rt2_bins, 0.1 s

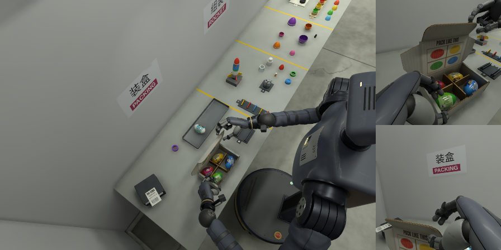R 449 -31 1022, 44 72 -54, 87 -18 46, 26, tips 15 26 124, 24 68 125, 7 68 125, -10 40 66, -21 39 60. L 396 172 895, -31 -58 -76, -88 48 -1, 30, tips 15 -24 124, 24 -69 125, 7 -70 125, -10 -41 66, -22 -39 59. Camera 328 412 2030, 26 -38 -89, -90 -42 -9

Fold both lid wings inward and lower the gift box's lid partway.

0 126 114 131 132 136 115 186 128 128 128 128 128 128 128 128 128 128 128 128 128 128 128 139 134 133 125 128 149 175 128 128 128 128 128 128 128 128 128 128 128 128 128 128 128
